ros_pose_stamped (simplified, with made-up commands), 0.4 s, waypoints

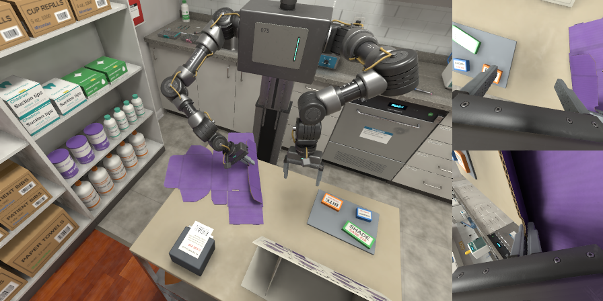R 418 4 33, -24 72 -65, 21 -61 -76, 3. L 553 223 182, 19 15 -97, -10 -98 -17, 105. Base. Camera 1163 140 895, -65 -23 -72, -34 94 1
right_pose: {position: {x: 0.4177, y: 0.0039, z: 0.0330}, orientation: {x: -0.896, y: -0.147, z: 0.066, w: 0.414}}
right_gripper: {position: 0.0030}
left_pose: {position: {x: 0.5532, y: 0.2230, z: 0.1818}, orientation: {x: -0.991, y: 0.057, z: -0.089, w: 0.083}}
left_gripper: {position: 0.1050}
base: {forward: 0.0000, left: 0.0000, turn_left: 0.000}

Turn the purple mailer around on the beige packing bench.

right_pose: {position: {x: 0.4394, y: 0.0158, z: 0.0379}, orientation: {x: -0.940, y: 0.075, z: -0.024, w: 0.333}}
right_gripper: {position: 0.0003}
left_pose: {position: {x: 0.5536, y: 0.2231, z: 0.1815}, orientation: {x: -0.991, y: 0.057, z: -0.089, w: 0.083}}
base: {forward: 0.0001, left: 0.0000, turn_left: 0.000}
